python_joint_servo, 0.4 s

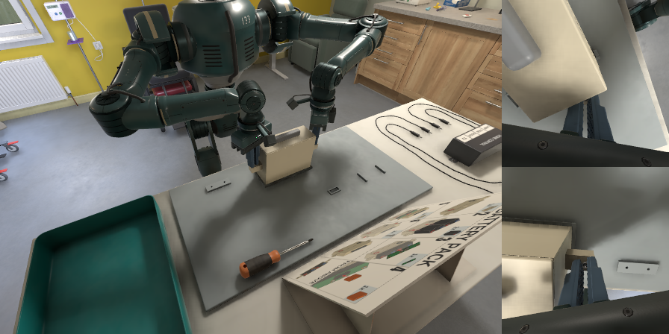R joints 81 29 -86 106 -98 91 60, 416 -76 104, 1 0 -100, 29 -96 0, 7. L joints 90 41 -98 111 -93 83 -62, 419 149 104, 0 1 -100, -75 66 0, 7. Torso joints 437. Base. Camera 865 -293 571, -65 30 -70, 45 89 -3
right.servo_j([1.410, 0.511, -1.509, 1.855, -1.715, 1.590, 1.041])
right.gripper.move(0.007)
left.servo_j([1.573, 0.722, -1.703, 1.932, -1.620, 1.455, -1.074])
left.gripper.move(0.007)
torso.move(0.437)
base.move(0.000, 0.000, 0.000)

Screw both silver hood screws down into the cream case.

right.servo_j([1.369, 0.511, -1.461, 1.854, -1.742, 1.620, 1.922])
right.gripper.move(0.000)
left.servo_j([1.579, 0.722, -1.714, 1.933, -1.618, 1.445, -1.964])
left.gripper.move(0.000)
torso.move(0.438)
